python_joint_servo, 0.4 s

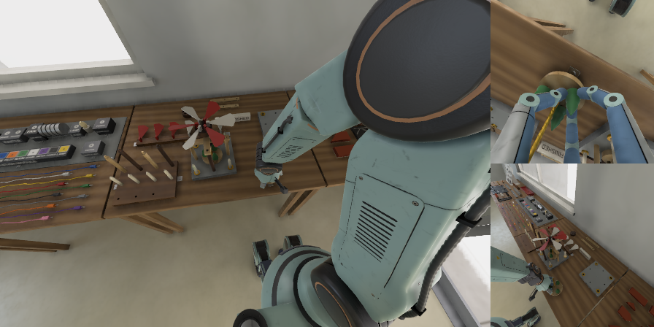R joints -19 14 140 -62 17 -8, 327 65 56, 22 -14 -96, 8 99 -13, 18, tips 0 -17 146, 16 8 146, -15 8 146. Torso joints 241. Base. Camera 41 200 673, 51 -7 -86, -15 -99 0
arm.servo_j([-0.325, 0.239, 2.435, -1.080, 0.292, -0.147])
arm.gripper.move(0.018)
arm.move_thumb(0.000, -0.017, 0.146)
arm.move_index(0.016, 0.008, 0.146)
arm.move_middle(-0.015, 0.008, 0.146)
torso.move(0.241)
base.move(0.000, 0.000, 0.000)

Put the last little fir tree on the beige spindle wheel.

arm.servo_j([-0.323, 0.239, 2.435, -1.086, 0.292, -0.143])
arm.gripper.move(0.003)
arm.move_thumb(0.000, -0.013, 0.144)
arm.move_index(0.011, 0.005, 0.144)
arm.move_middle(-0.010, 0.006, 0.144)
